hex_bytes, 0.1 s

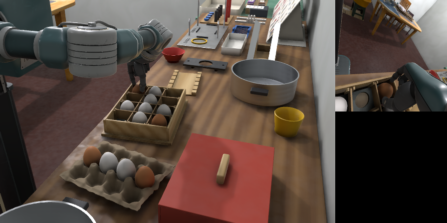R -99 494 1028, 1 100 1, -55 -1 84, 26, tips 15 19 125, 15 75 126, 6 45 62, -10 43 56, -22 42 51. Base. Camera 566, 0 50 86, 100 0 0

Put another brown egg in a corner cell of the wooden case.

8A47747927FC8016EFBC38008008008008008008007F382D8017F881A7FE7FA814800800800
